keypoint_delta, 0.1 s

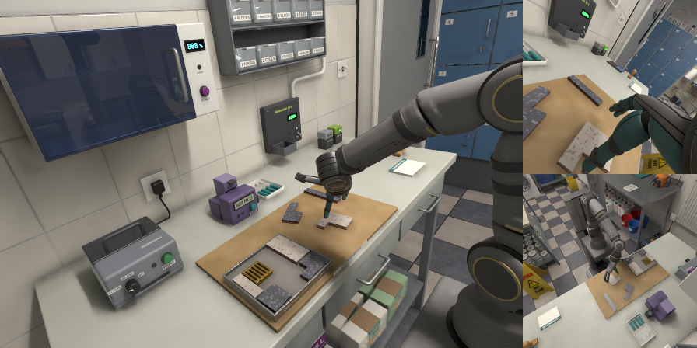R 148 424 675, -13 97 22, 61 -10 79, 81, tips 13 -9 104, 18 87 105, 3 87 106. Base. Camera 494, -5 41 91, 99 13 0

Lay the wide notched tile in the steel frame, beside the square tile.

R503502500504499504498499497t500500501i500500500m500500500 B500500500
